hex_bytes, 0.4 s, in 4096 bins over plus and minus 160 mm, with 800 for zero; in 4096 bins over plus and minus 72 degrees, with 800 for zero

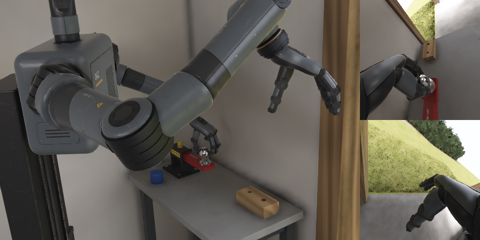R 233 301 893, 0 100 0, 100 0 -9, 96, tips 17 -13 122, 29 106 123, 6 107 125, -18 107 121. L 51 701 1609, -1 100 2, -89 -2 46, 37, tips 23 -16 124, 26 -71 125, 6 -70 124, -13 -42 57. Base. Camera 1713, -2 33 94, 100 7 0

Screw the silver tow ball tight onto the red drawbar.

8008008008008008000008008008008008008008008008008008008007FD8037BA7FC7FE7F09058249B086780E713836800725845800800800800800800
